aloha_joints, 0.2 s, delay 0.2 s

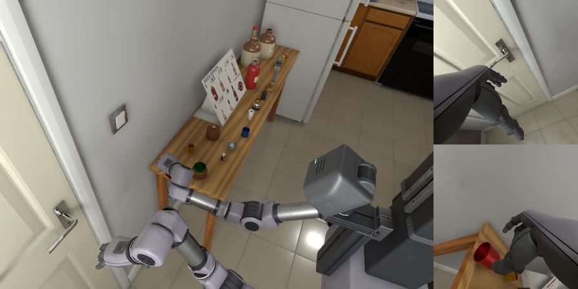R joints 47 -5 53 -47 -60 16, 735 -334 869, 8 -55 -83, 95 -21 23, 45, tips 15 5 124, 24 87 126, 5 44 74, -11 40 66, -27 38 60. L joints 58 -19 89 -19 -110 0, 628 148 1062, 0 0 -100, -100 0 0, 96, tips 15 12 123, 26 -105 124, 5 -106 125, -16 -106 122, -40 -102 103. Torso joints 416. Base. Camera 352 398 1892, 16 -68 -72, -94 -32 9
[1.016, -0.329, 1.555, -0.327, -1.925, 0.006, 1.00, 0.015, 0.012, 0.123, 0.026, -0.105, 0.124, 0.005, -0.106, 0.125, -0.016, -0.106, 0.122, -0.040, -0.102, 0.103, 0.824, -0.091, 0.927, -0.818, -1.049, 0.285, 0.47, 0.015, 0.005, 0.124, 0.024, 0.087, 0.126, 0.005, 0.044, 0.074, -0.011, 0.040, 0.066, -0.027, 0.038, 0.060, 0.416, 0.000, 0.000, 0.000]

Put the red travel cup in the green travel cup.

[1.016, -0.329, 1.554, -0.326, -1.925, 0.006, 1.00, 0.015, 0.012, 0.123, 0.026, -0.105, 0.124, 0.005, -0.106, 0.125, -0.016, -0.106, 0.122, -0.040, -0.102, 0.103, 0.785, -0.072, 0.881, -0.832, -0.975, 0.340, 0.46, 0.015, 0.006, 0.124, 0.024, 0.087, 0.126, 0.005, 0.043, 0.074, -0.012, 0.040, 0.066, -0.027, 0.038, 0.059, 0.416, 0.000, 0.000, 0.000]
